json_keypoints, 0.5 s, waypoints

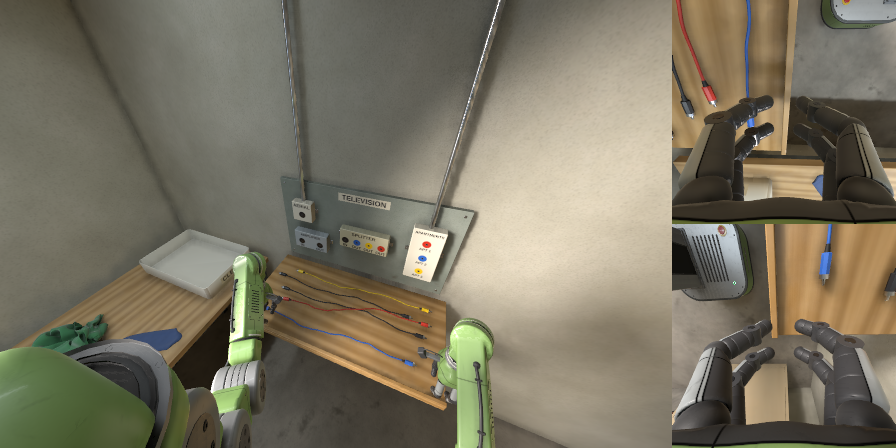R 454 -175 90, 1 1 -100, 100 -3 1, 24, tips 18 -20 147, 18 20 147, -18 20 147, -18 -20 147. L 475 430 93, 0 1 -100, -100 3 0, 24, tips 18 20 146, 18 -20 147, -18 -20 146, -18 20 146. Base. Head 19 36. Camera 112 27 843, 77 27 -58, 33 -95 0
{"right": {"points": [453.3, -175.6, 210.1, 432.2, -174.2, 90.0, 476.2, -175.6, 90.3], "thumb": [18.4, -20.1, 147.0], "index": [18.4, 19.9, 146.5], "middle": [-18.4, 19.7, 146.8], "ring": [-18.4, -19.9, 146.8]}, "left": {"points": [475.5, 429.5, 213.1, 453.5, 431.1, 93.1, 497.2, 429.7, 93.1], "thumb": [18.4, 20.1, 146.4], "index": [18.4, -19.6, 146.6], "middle": [-18.4, -19.8, 146.5], "ring": [-18.4, 19.8, 146.5]}, "base": [0.0, 0.0, 0.000], "head": [0.333, 0.624]}

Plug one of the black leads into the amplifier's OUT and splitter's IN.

{"right": {"points": [454.6, -173.7, 209.7, 433.0, -172.7, 89.6, 477.3, -174.1, 89.8], "index": [18.4, 20.3, 146.8], "middle": [-18.4, 19.9, 146.9], "ring": [-18.4, -20.0, 146.9]}, "left": {"points": [476.8, 431.6, 211.8, 454.6, 432.8, 91.9, 498.3, 431.4, 91.7], "thumb": [18.4, 19.8, 146.0], "index": [18.4, -20.1, 146.5], "middle": [-18.4, -19.9, 146.2], "ring": [-18.4, 19.9, 146.2]}, "base": [108.7, 66.1, -0.013]}
